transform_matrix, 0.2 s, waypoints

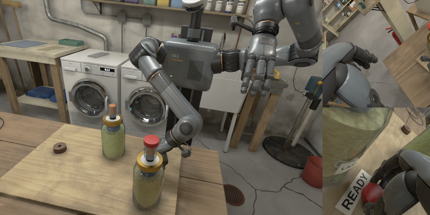R 606 -9 38, 0 0 -100, 18 -98 0, 34, tips 17 20 123, 26 71 125, 6 71 124, -13 40 64. L 545 226 403, 0 0 -100, -100 0 0, 96, tips 17 13 122, 29 -106 123, 6 -107 125, -18 -107 121. Base. Camera 1100 114 563, -86 -20 -46, -28 96 9
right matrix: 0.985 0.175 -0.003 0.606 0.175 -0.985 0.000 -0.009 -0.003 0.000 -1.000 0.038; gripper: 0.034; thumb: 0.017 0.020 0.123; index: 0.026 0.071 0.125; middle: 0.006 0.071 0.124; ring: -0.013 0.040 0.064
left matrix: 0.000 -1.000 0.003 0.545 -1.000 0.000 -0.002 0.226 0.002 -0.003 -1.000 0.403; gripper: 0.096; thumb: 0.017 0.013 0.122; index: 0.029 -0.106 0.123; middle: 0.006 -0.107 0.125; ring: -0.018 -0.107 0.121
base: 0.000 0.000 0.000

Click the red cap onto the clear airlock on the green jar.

right matrix: 0.985 0.175 -0.004 0.604 0.175 -0.985 0.000 -0.020 -0.004 -0.001 -1.000 0.075; gripper: 0.019; thumb: 0.020 0.055 0.111; index: 0.024 0.050 0.119; middle: 0.006 0.051 0.118; ring: -0.013 0.040 0.062
left matrix: 0.000 -1.000 0.004 0.545 -1.000 0.000 -0.002 0.226 0.002 -0.004 -1.000 0.403
